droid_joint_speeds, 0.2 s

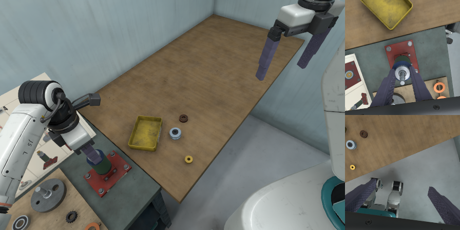R joints 151 27 -122 87 -39 97 -133, 410 -161 317, 0 0 -100, 0 -100 0, 128. L joints 136 68 -126 95 -74 97 138, 432 427 148, 0 0 -100, -90 -43 0, 35. Torso joints 306. Base. Camera 95 249 658, 61 -16 -78, -31 -95 -6

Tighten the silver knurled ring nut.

[0.00, 0.00, 0.00, 0.01, 0.00, -0.01, 0.00, 0.00, -0.01, 0.00, 0.00, 0.00, 0.00, -0.01, -1.93, 0.81, 0.003, 0.000, 0.000, 0.00]
